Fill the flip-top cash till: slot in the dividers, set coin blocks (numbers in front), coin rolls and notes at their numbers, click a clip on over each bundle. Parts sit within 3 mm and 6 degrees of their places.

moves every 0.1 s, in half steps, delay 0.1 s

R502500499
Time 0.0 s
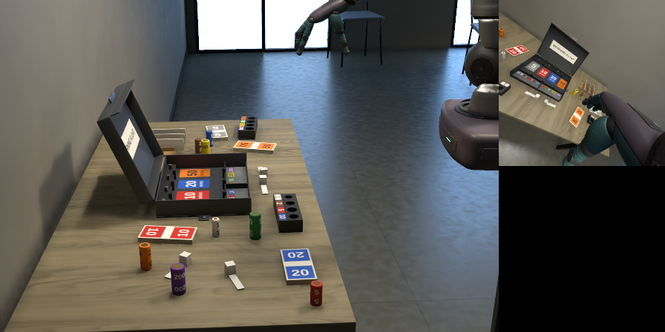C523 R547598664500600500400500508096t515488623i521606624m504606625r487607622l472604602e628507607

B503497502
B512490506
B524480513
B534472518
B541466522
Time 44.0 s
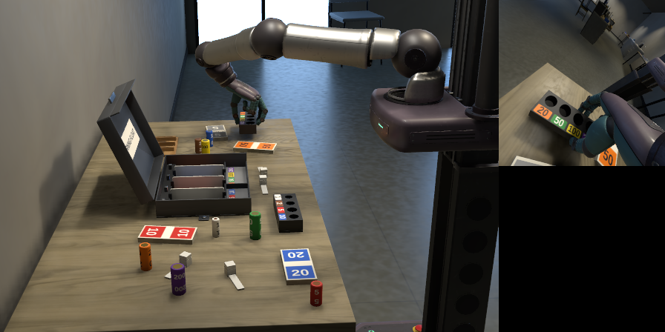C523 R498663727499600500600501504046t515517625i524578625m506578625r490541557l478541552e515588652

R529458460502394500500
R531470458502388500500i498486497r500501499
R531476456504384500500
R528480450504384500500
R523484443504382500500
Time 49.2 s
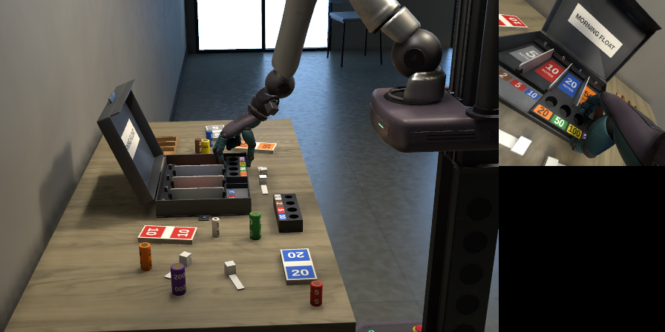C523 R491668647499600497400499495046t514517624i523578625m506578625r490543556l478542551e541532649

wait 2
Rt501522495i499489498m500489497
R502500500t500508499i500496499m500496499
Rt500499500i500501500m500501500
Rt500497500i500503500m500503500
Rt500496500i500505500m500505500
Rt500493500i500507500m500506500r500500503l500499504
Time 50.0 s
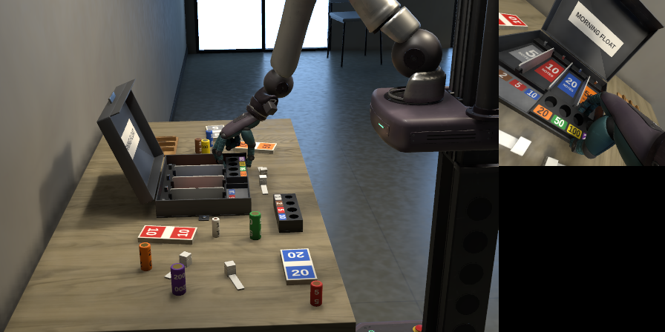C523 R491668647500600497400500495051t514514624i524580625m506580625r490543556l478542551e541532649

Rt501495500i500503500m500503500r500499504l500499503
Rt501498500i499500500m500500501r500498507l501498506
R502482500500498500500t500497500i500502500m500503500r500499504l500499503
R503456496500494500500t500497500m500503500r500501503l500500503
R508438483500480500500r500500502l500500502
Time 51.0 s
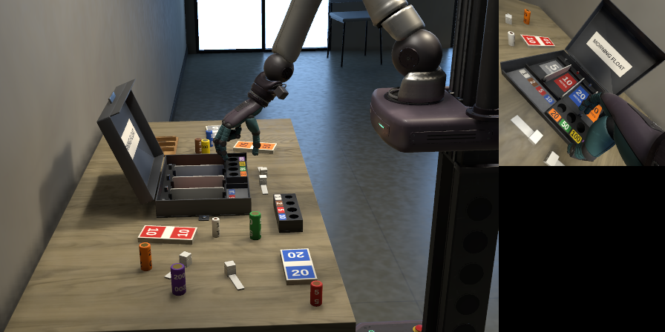C523 R494658640501600497406500467066t515506624i524587625m506587625r490541565l479539559e554526661

R515494462500446502500r500500501e502508518
R520498453500438502500e478496470
R530500436500420500500e463494442
R539500423502404500500
R544500416502392500500
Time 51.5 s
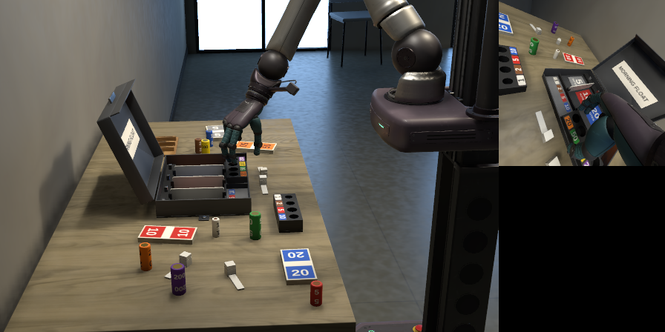C523 R497657631500600498428499431066t515506624i524587625m506587625r490540566l479539560e554528665

R546500414502388500500
R546500414500386500500e450514442
R544500414500386500500e450518438
R542500414500388500500e451516411
R542500412500388500500e453514379
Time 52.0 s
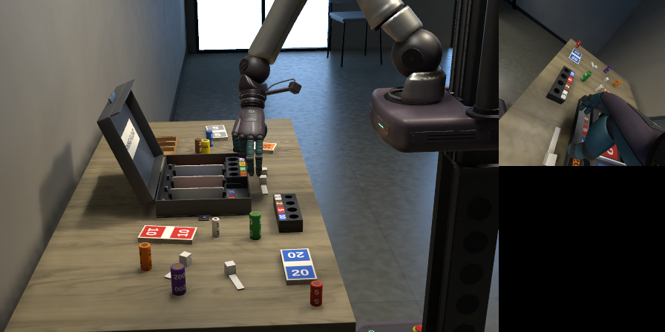C523 R505657613501600500496500400066t515506624i524587625m506587625r490540566l479539560e545529652

R541500410500388500500e462514352
R541498410500386500500e476514336
R542498412500386500500e491518328
R542498412500388500500e507522324
R541498410500388500500e523524324
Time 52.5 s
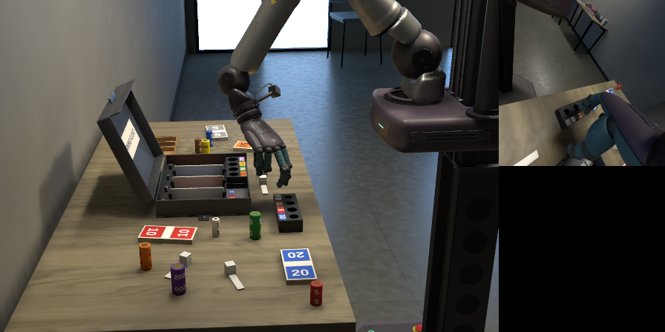C523 R513657596500600500569500427066t515506624i524587625m506587625r490540566l479539560e538532624

R540500414500392500500e538528330
R537506421500400500500e547532343
R530512436500418500500e546534369
R523520457500442500500e534534403
R513522476500466500500e521528439
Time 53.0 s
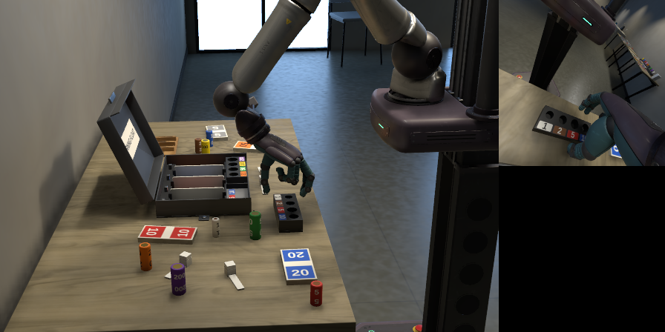C523 R520658579500600500600500491066t515506624i524587625m506587625r490540566l479539560e545537591

R507516489
hold
hold
hold
hold
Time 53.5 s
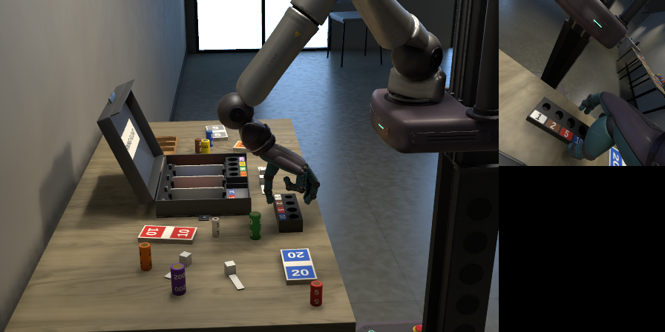C523 R522661575500600500600500506066t515506624i524587625m506587625r490540566l479539560e547541584

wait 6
R502498504
hold
hold
R500516504e498514484
R500532504498498500500t500506500i500493500m500494500e497528472
R502544504t500512500i500487500m500488500e492536469
R502544502t500512500m500488500e489532477
R502530502t500504500i500498500m500499500
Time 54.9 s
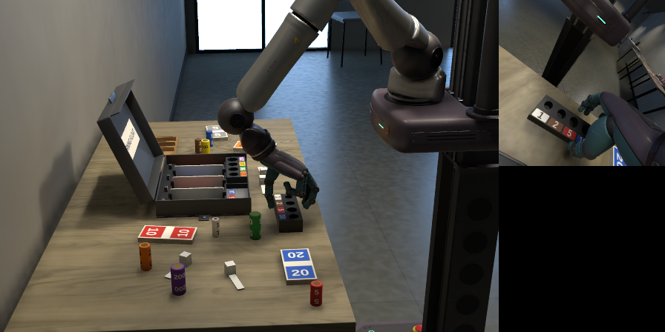C523 R522665576500600500600500506055t515511624i524581625m506582625r490540566l479539560e547544581

Rt501509499i499497500m500497499r500500498l500501498
Rt500506500i499497500m500498500r500500497
Rt501508499
Rt501509499i500494499m500496499r500501498l500500498
Rt501510499r500501498
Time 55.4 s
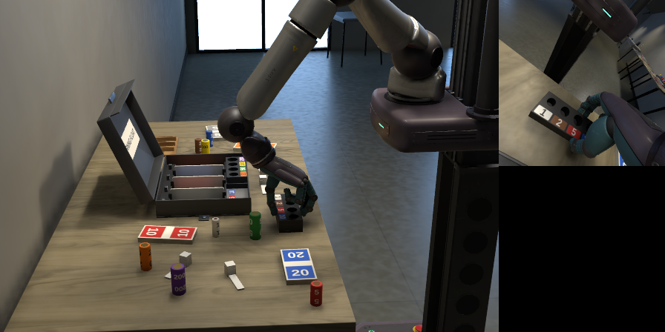C523 R522669576500600499600500507048t515515624i524578625m507578625r490541563l478540557e546546579

Rt501511499i500493499m500495499
Rt501512498r500500498l501500499
Rt501514498i499493499m499494499l501501499
hold
R500488504500504500500t501516498i499491499m500493499l500501499
R499460506500510500500
R492440513500530500500t501518497i499490499m500492498r499501498l500500499
R483432526502558502500
R474442537502586500500t501520496i499489498m499491498l500500498
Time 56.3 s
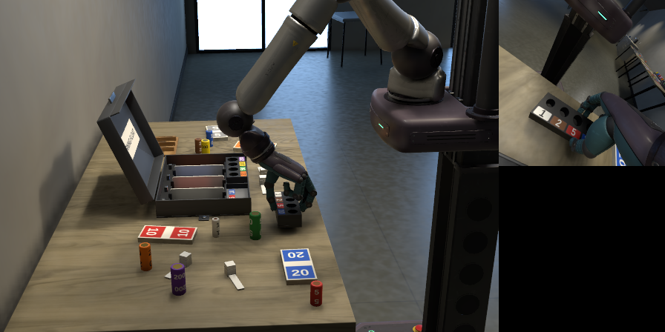C523 R521664576500600500600500501047t515516624i524578625m507578625r490541560l479541555e547543581

R469458542502602500500t502522496
R465472545500608498500
R465480545500610498500t502524495i499488498m500490498r500501499
R465482547500612500500
R465484547502612500500t502526494i499486498m500488497r500501498l500501499
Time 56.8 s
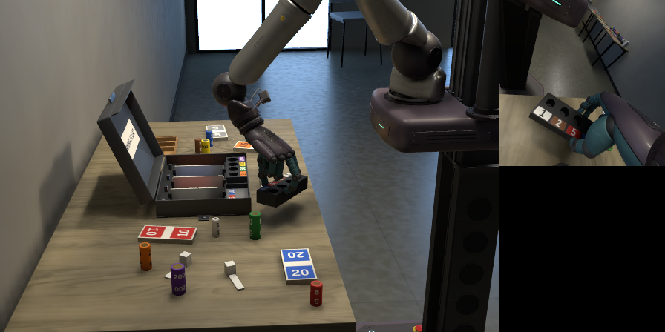C523 R515656584501600501579500439047t515516624i524577625m506578625r490542558l478541553e545536592

R465486547502612498500
R465488547500612498500t502528494i499485498m499487497
R465490547500612498500
R465490547500612498500
R466492549500612498500
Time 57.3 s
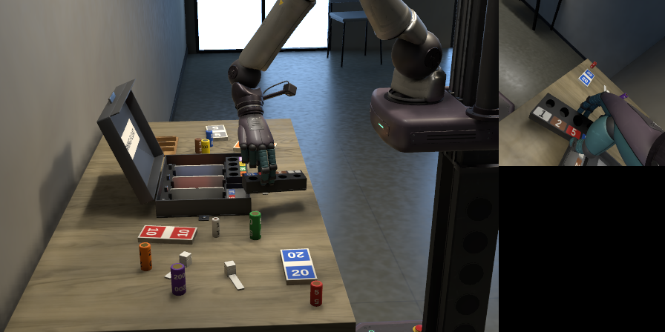C523 R508654593502600500513500401046t515516624i524577626m506577625r490543557l478542552e546531600

R465492547500612500500
R466494549500612500500
R466496549500612500500
R468498548498610498500
R467498546498610498500
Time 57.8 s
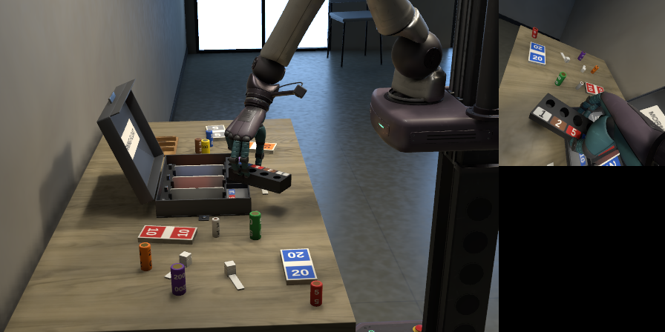C523 R500653602503600498439500421046t515516624i524577626m506577625r490543557l478542552e551526604

R469500544498606500500e526496469
R473504540500596500500e523506455
R480512531500578500500
R486520520500554500500
R492520513500532500500
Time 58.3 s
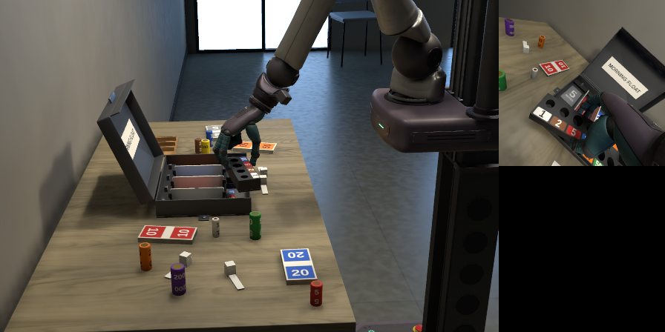C523 R494654610501600495402500480046t515516624i524577626m506577625r490543557l478542552e555525599

hold
R499506504
hold
hold
hold
